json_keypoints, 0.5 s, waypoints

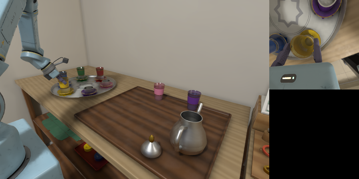R 414 337 83, 54 -17 -83, -30 -95 0, 68. Base. Camera 104 -438 346, 70 60 -39, 65 -76 0
{"arm": {"points": [349.6, 357.7, 181.6, 427.4, 378.8, 82.5, 400.6, 295.0, 82.6]}, "base": [0.0, 0.0, 0.000]}

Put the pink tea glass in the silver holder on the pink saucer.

{"arm": {"points": [359.6, 334.1, 233.2, 438.4, 354.3, 134.6, 410.0, 270.5, 134.4]}, "base": [0.1, -0.1, 0.000]}
